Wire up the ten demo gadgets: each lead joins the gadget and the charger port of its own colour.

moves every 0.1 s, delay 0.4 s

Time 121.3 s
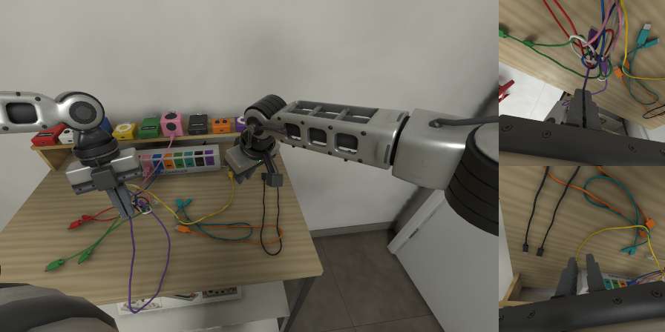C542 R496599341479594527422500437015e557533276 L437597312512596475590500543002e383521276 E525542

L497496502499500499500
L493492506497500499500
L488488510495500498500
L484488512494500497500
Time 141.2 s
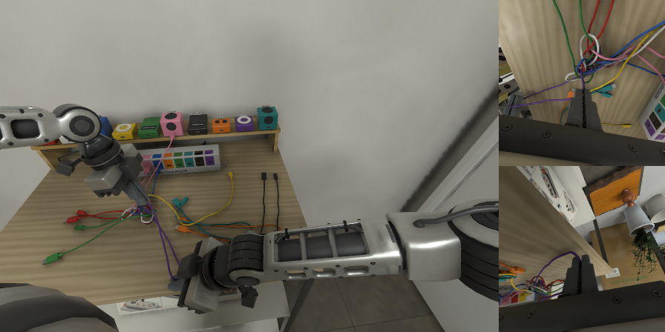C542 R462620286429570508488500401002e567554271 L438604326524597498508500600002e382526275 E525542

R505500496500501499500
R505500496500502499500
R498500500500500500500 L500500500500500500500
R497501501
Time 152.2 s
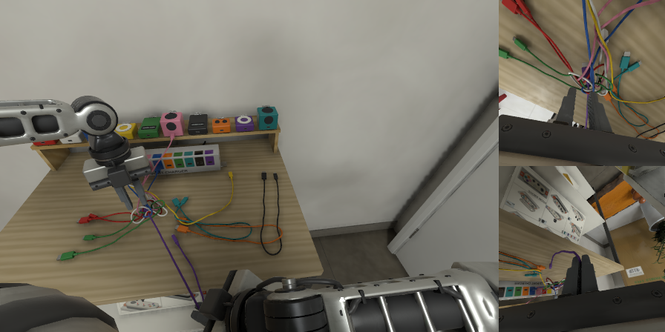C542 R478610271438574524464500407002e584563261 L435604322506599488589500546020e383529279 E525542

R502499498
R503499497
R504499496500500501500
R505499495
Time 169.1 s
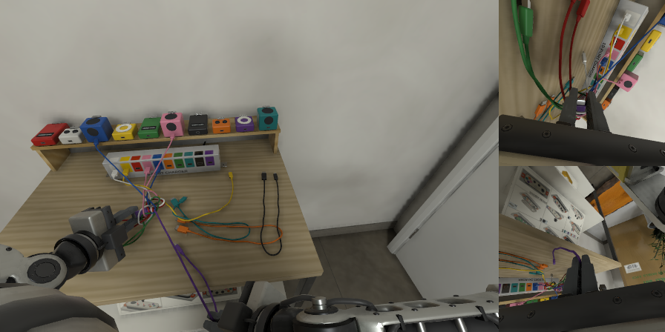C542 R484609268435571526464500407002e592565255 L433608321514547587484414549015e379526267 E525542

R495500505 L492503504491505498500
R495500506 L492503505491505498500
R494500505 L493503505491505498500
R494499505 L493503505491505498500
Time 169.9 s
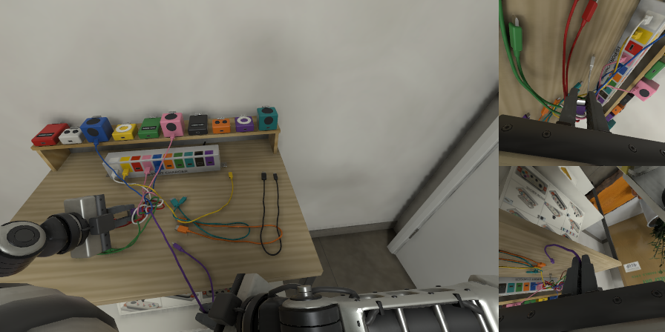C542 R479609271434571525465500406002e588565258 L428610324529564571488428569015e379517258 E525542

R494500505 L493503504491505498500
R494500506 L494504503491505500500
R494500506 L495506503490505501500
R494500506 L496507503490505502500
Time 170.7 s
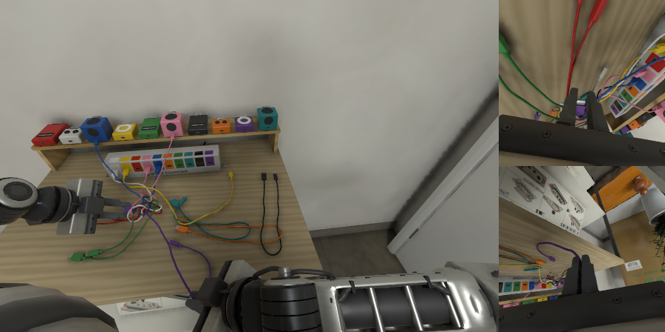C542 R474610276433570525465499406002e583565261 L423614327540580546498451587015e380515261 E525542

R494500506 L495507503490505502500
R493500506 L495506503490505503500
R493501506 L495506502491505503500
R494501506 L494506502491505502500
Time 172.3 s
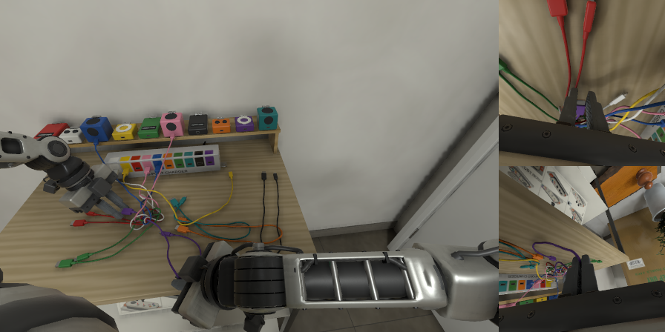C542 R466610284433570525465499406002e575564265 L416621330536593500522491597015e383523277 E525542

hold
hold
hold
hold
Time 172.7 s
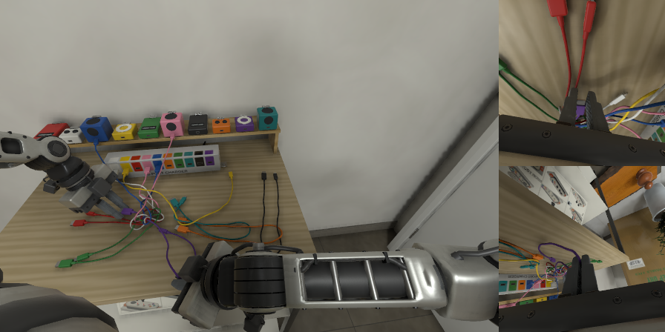C542 R466610284433570525465499406002e575564265 L416621330536593500522491597015e383523277 E525542

hold
hold
hold
hold
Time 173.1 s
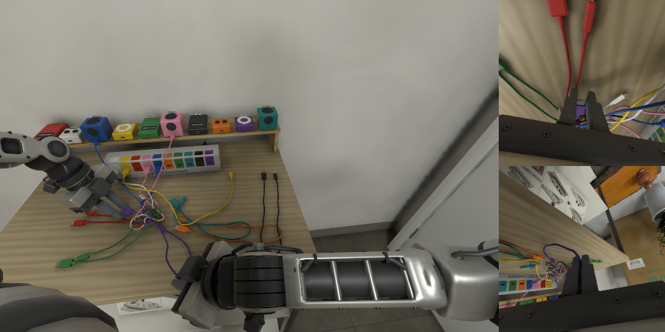C542 R466610284433570525465499406002e575564265 L416621331536593500522491597015e383523277 E525542

hold
hold
L500500500500500500510
hold
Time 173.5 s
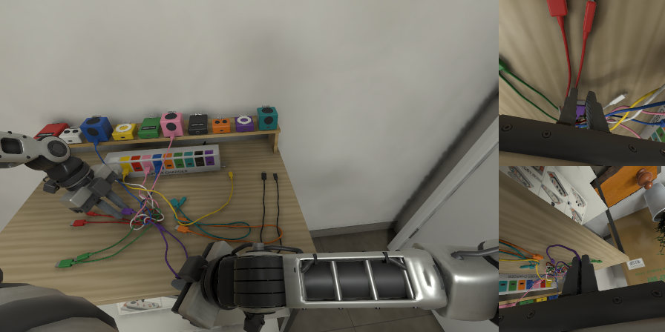C542 R466610284433570525465499406002e575564265 L416621331536593500522491597015e383523277 E525542

hold
hold
hold
L500496499
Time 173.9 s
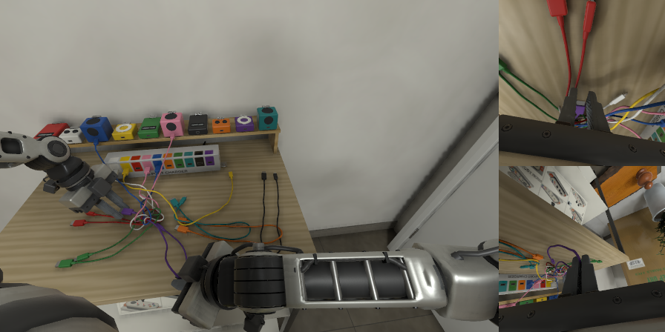C542 R466610284433570525465499406002e575564265 L416621331536593500522491597025e383523277 E525542

L500491499
L503486498500495500500
L506483497499489501500
L508484496497482502500
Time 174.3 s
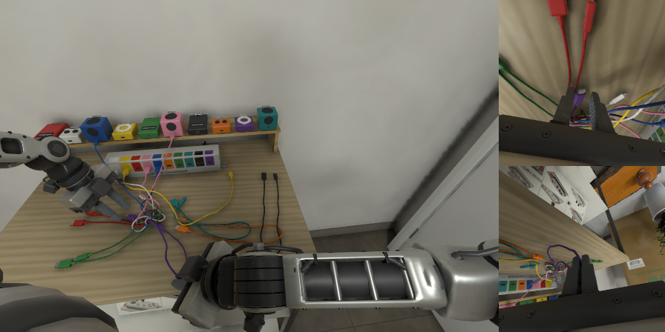C542 R466610284433570525465499406002e575564265 L416621330536593500522491597025e383523277 E525542

L509487495496476502500
L510489495496473502500
L510491495496472503500
L511492495496472503500
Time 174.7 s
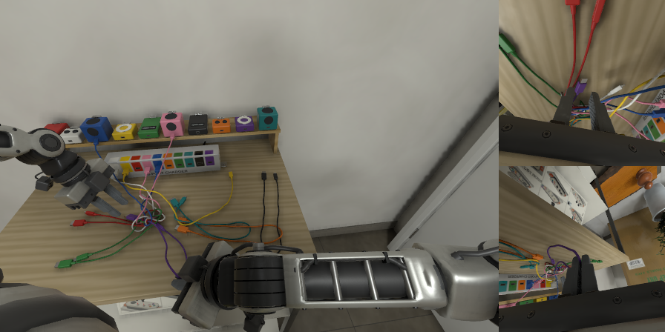C542 R466610284433570525465499406002e575564265 L418614329534594504507494600025e383517274 E525542

L511493495496473502500e509480505
L512494495497473502500e511480508
L513495495496472503500
L514495494496472503500
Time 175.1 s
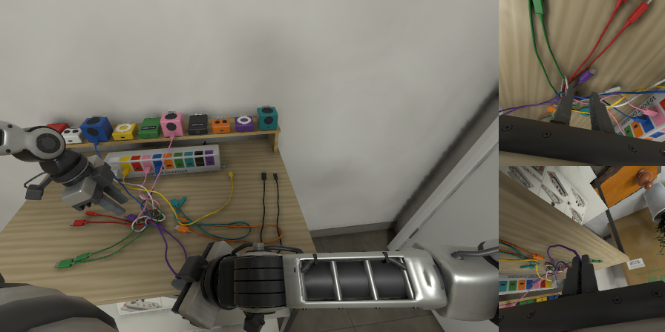C542 R466610284433570525465499406002e575564265 L423610327527596511467498595025e385509273 E525542

L515496494496472502500
L515497494497474502500
L514498495497478502500
L511499496498484501500
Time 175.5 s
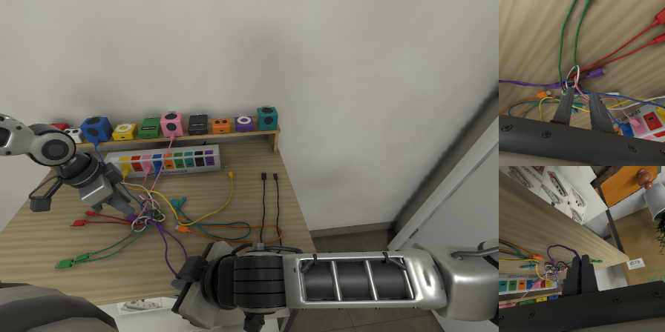C542 R466610284433570525465499406002e575564265 L428608325517597515433501574025e390501277 E525542

L507500497499490501500
L503500498499495500500e503499503
hold
L500500500500500500500
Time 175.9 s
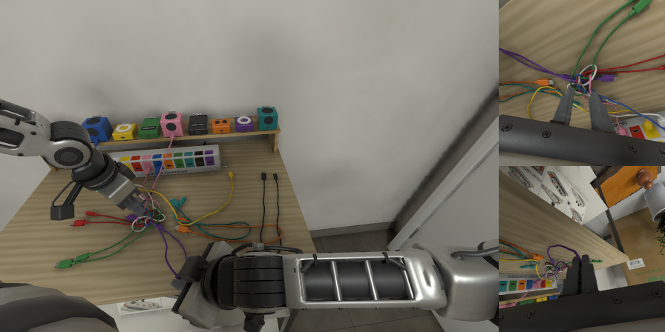C542 R466610284433570525465499406002e575564265 L434607323510598516413501549025e392500281 E525542

L500500500
hold
L500500500500500500489
L500502501502501497500
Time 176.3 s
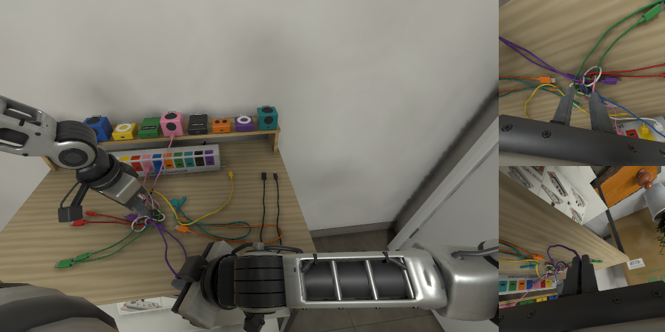C542 R466610284433570525465499406002e575564265 L435607322509598515411501546025e393500282 E525542

L500505502504503493500
L500506502505504489500
L501507502507506486500
L501507502508506486500
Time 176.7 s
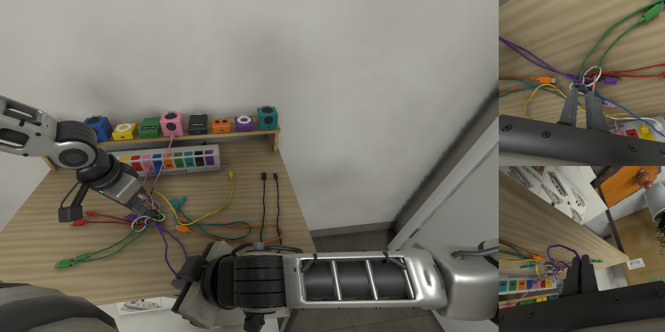C542 R466610284433570525465499406002e575564265 L435607322511598516411502546014e392500281 E525542

L500506502507504488500
L499505502506504489500
L500505501506505490500
L502505500505505490500
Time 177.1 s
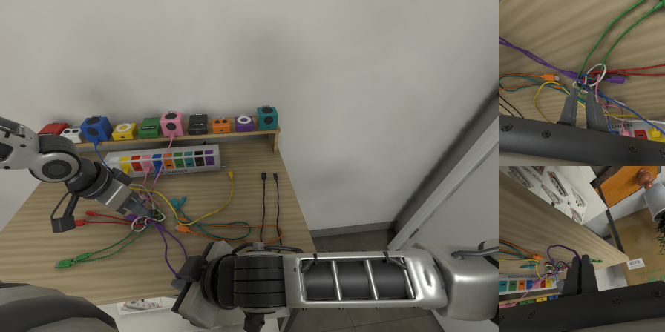C542 R466610284433570525465499406002e575564265 L435610323530592524417513554014e390501278 E525542

L502506500505504490500
L503508500505504491500
L502511500503503495500
L502511500501502498500
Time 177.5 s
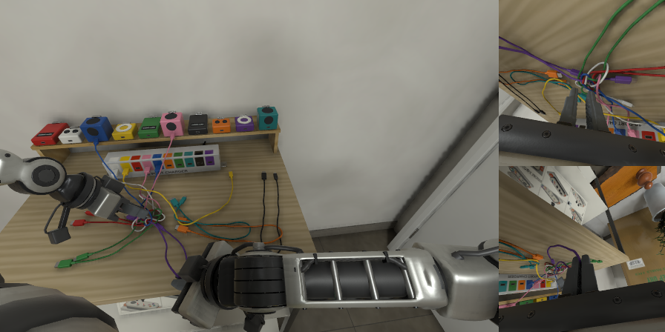C542 R466610284433570525465499406002e575564265 L435612324545584529422521560014e382512269 E525542

L501510499
L501508499
L501506499
hold
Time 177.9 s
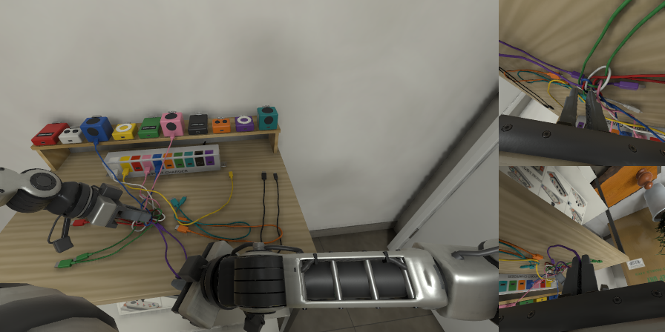C542 R466610284433570525465499406002e575564265 L436616324554578531427525564014e379521265 E525542

L500501500
hold
hold
L500501500
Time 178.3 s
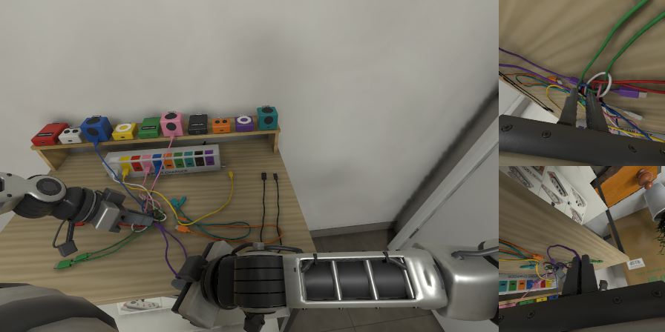C542 R466610284433570525465499406002e575564265 L437619323554578531427525564014e379523266 E525542

L500502500
L500503501
L500504501
L500504501
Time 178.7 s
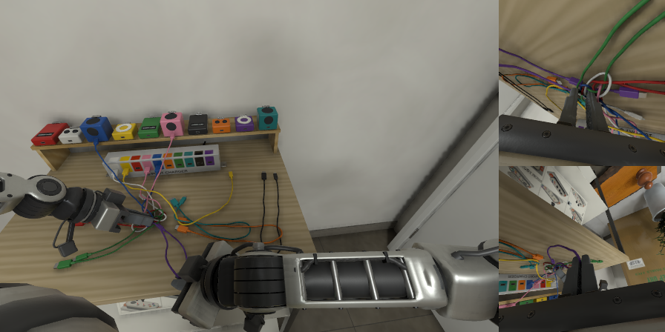C542 R466610284433570525465499406002e575564265 L437619323554578531427525564014e379523266 E525542

L500503501
L500502501
hold
hold
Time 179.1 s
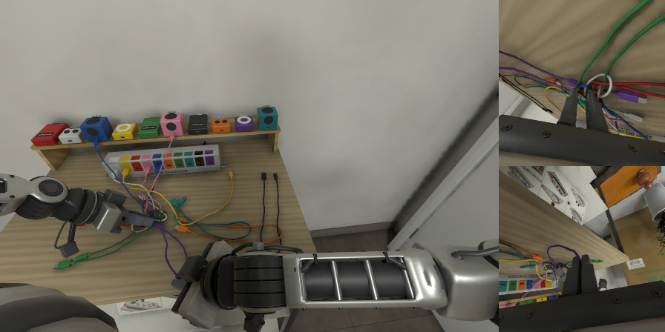C542 R466610284433570525465499406002e575564265 L437620324554578531427525564014e379524267 E525542

L500501500
hold
L500501500500500500486
hold
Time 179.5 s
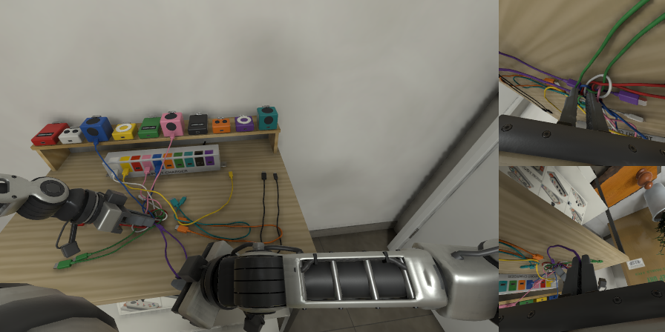C542 R466610284433570525465499406002e575564265 L437620324554578531427525564014e379524267 E525542

hold
hold
hold
hold
L500498501
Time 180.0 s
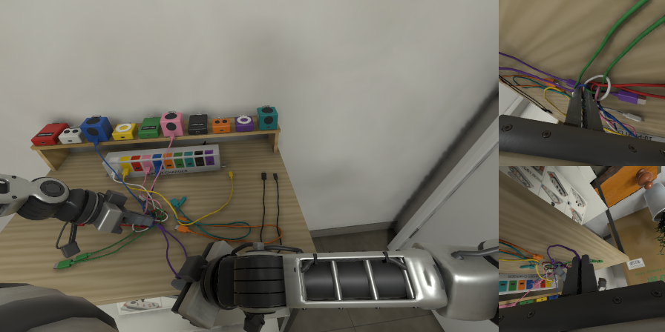C542 R466610284433570525465499406002e575564265 L437621324554578531427525564004e379524267 E525542

L499495501
L497492502
L496490503
L496490504
L496490505
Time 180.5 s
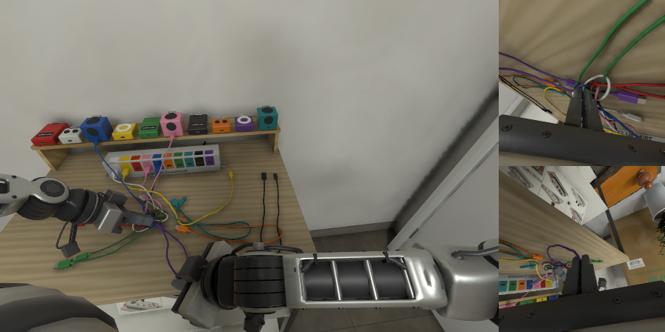C542 R466610284433570525465499406002e575564265 L437620324554578531427525564004e379523267 E525542

L495490505
L495490505
L495491506
L495491506
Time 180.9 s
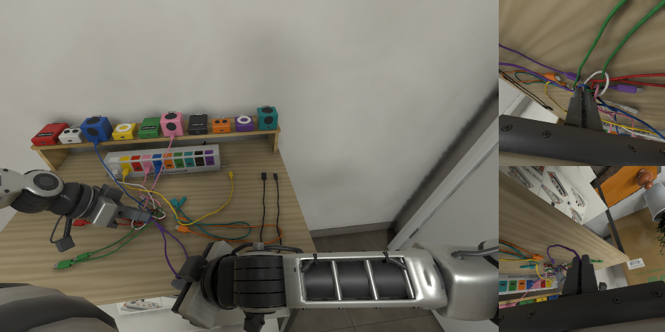C542 R466610284433570525465499406002e575564265 L435616325554578531427525564004e379521265 E525542

L495491506
L494491506
L495492505
L495493505
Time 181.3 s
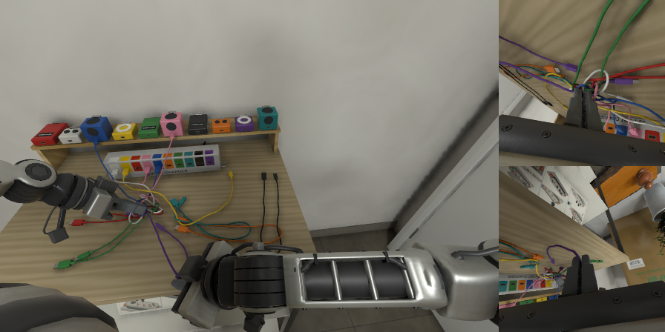C542 R466610284433570525465499406002e575564265 L433612328554578531427525564004e379520263 E525542

L497495504
L498497503
hold
hold
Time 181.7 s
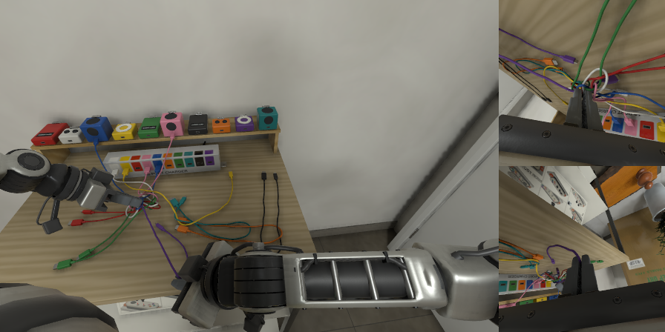C542 R466610284433570525465499406002e575564265 L431608330554578531427525564004e379519262 E525542

hold
hold
L499496501498501498500
L499490501495502497500
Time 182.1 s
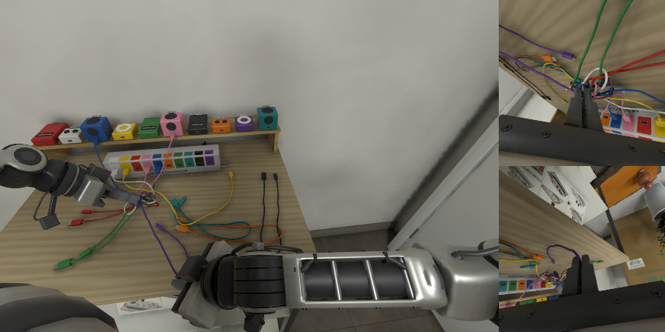C542 R466610284433570525465499406002e575564265 L430607331554578531427525564004e379519262 E525542

L498485502491504495500
L498482501488505493500
L499480502487507491500
L499480502486507491500
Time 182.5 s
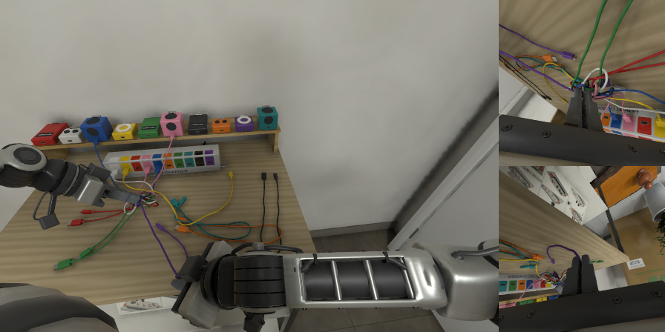C542 R466610284433570525465499406002e575564265 L430606331556578529428528564004e379519261 E525542

L498480501485507491500
L498481501485507491500
L499482501487507492500
L499483501490506494500
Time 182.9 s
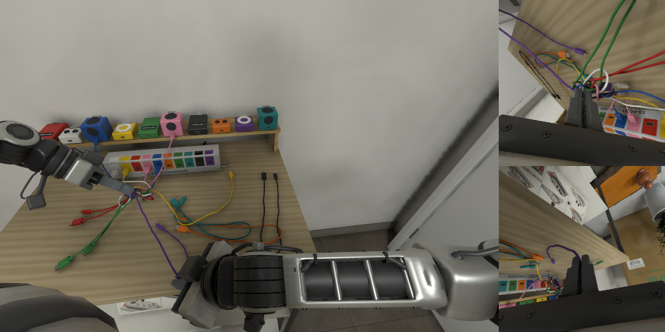C542 R466610284433570525465499406002e575564265 L429598332566575510438546563004e379522265 E525542

L499487501493504496500
L499492500496502497500
L500496500
hold
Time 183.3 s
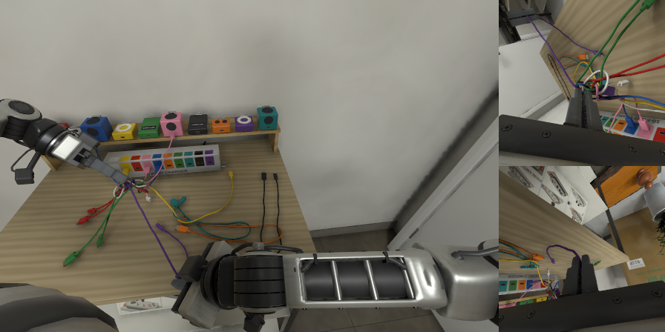C542 R466610284433570525465499406002e575564265 L428590332574566488451565558004e381526272 E525542

hold
hold
hold
hold
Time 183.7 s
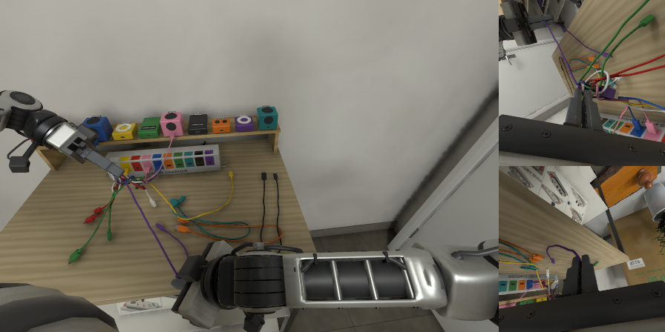C542 R466610284433570525465499406002e575564265 L428587332576563483455570556004e381527274 E525542

hold
hold
L499500500499500500500
R501500499
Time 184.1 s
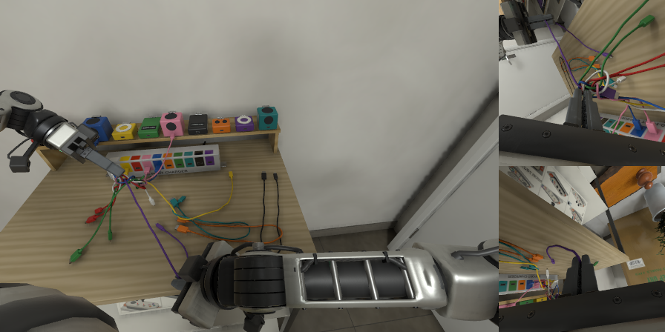C542 R466610284433570525465499406002e575564265 L428587332576563483455570556004e381527274 E525542

R503500497
R504500495
R504500495
R504501495
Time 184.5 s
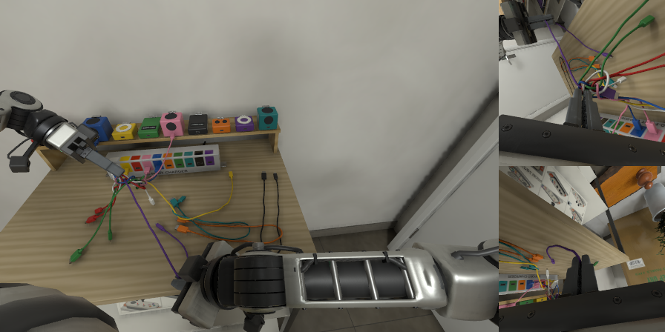C542 R466610284433570525465499406002e575564265 L428587332576563483454570555004e381527274 E525542

R504501495e504497500
R504501495e504497500 L500499500
R504500496e503499499
R504500495e505501498
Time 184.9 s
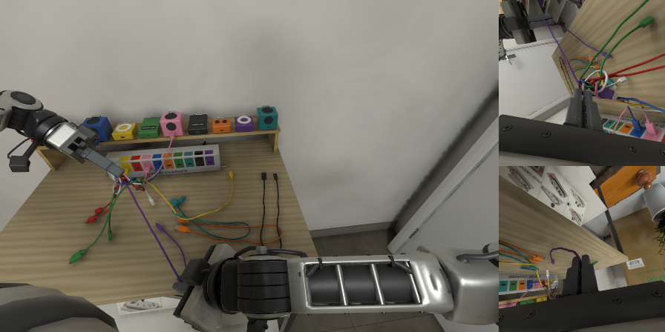C542 R468610282433570525465499406002e577564264 L428587332576563483454570555004e381527274 E525542

R504500495500499500500e505501497
R505500495
R505500495
R505501494500500499500
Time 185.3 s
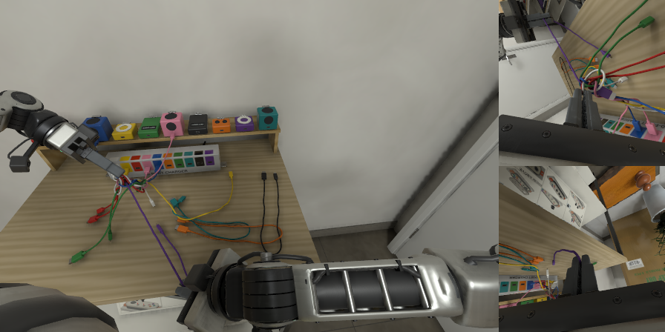C542 R469610280433570525464499407002e578564264 L428587332576563482455570555004e381527274 E525542

R504501494
R504501494
R504500494
R505500494
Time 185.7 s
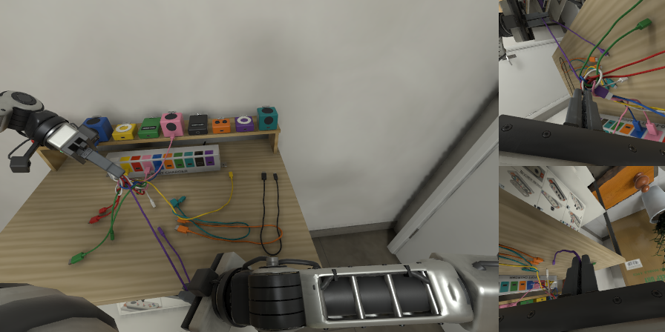C542 R471610278433570525465499406002e580564263 L428587332576563482455570555004e381527274 E525542

R505501494
R505501494
R500500500500500500500 L500500500500500500500
R498500501
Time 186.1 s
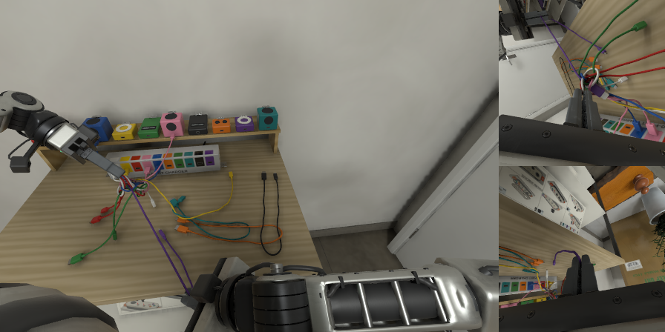C542 R473610277433570525465500406002e582565262 L428587332576563482455570555004e381527274 E525542

hold
hold
hold
hold
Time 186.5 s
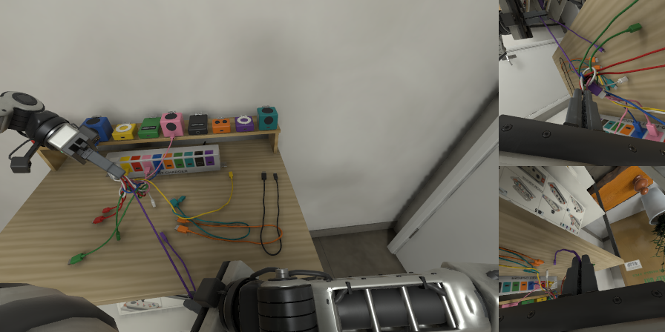C542 R473610276433570525465500406002e582565261 L429587332576563482455570555004e381527274 E525542

hold
hold
R497501504 L500504499503499502500
R493501508 L501509499506499504500
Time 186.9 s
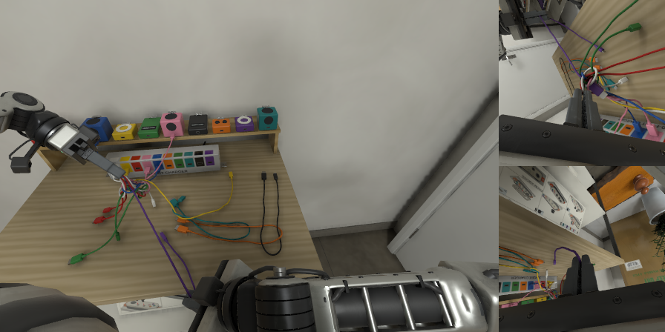C542 R473610276433570525465500406002e582565261 L428587332576563482455570555004e381527274 E525542

R491499510 L501515498510498507500
R492499511500500500500 L501519498514498510500
R492499511 L502519498516497511500
R492500511 L502518498517497512500
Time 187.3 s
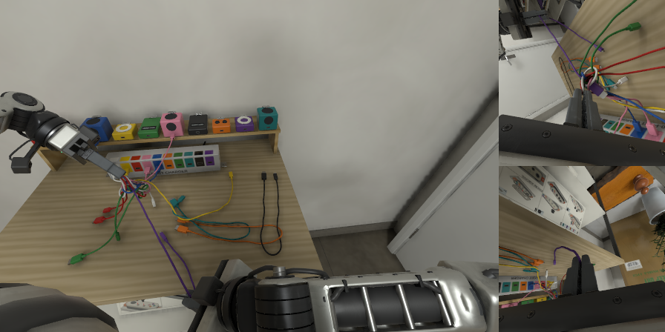C542 R472610277433570525465500406002e580565262 L429589332575565485453568557004e381527273 E525542

R492500511 L501517498517497512500
R493499510 L501516499516497512500
R495499506 L501515499516497512500
L501516499516497511500
